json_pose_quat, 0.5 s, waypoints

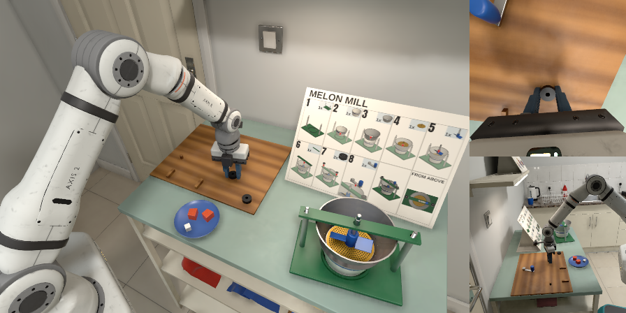R 615 109 22, 0 0 -100, 56 -83 0, 29. Base. Camera 224 -432 693, 45 60 -66, 75 -66 -8
{"arm": {"position": [0.615, 0.109, 0.022], "rotation": [0.002, 0.956, 0.294, 0.001], "gripper": 0.029}, "base": [0.000, 0.000, 0.000]}

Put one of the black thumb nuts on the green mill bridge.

{"arm": {"position": [0.612, 0.094, 0.062], "rotation": [0.002, 0.941, 0.340, 0.001], "gripper": 0.000}}
